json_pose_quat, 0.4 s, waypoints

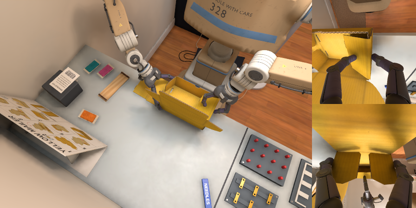R 384 -107 28, -3 72 -69, -100 -4 0, 126, tips 0 -82 141, 0 81 142. L 368 90 68, 20 -20 -96, 1 98 -20, 36, tips 0 26 145, 0 -26 145. Base. Camera 784 57 873, -35 -20 -91, -51 86 1
{"right": {"position": [0.384, -0.107, 0.028], "rotation": [0.272, -0.662, 0.639, 0.281], "gripper": 0.126, "thumb": [0.000, -0.082, 0.141], "index": [0.000, 0.081, 0.142]}, "left": {"position": [0.368, 0.090, 0.068], "rotation": [0.102, -0.006, 0.989, -0.103], "gripper": 0.036, "thumb": [0.000, 0.026, 0.145], "index": [0.000, -0.026, 0.145]}, "base": [0.000, 0.000, 0.000]}

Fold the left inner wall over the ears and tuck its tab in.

{"right": {"position": [0.385, -0.107, 0.028], "gripper": 0.121, "thumb": [0.000, -0.069, 0.147], "index": [0.000, 0.063, 0.149]}, "left": {"position": [0.376, 0.093, 0.037], "rotation": [0.134, -0.013, 0.991, -0.017], "gripper": 0.000, "thumb": [0.000, 0.012, 0.142], "index": [0.000, -0.008, 0.142]}}
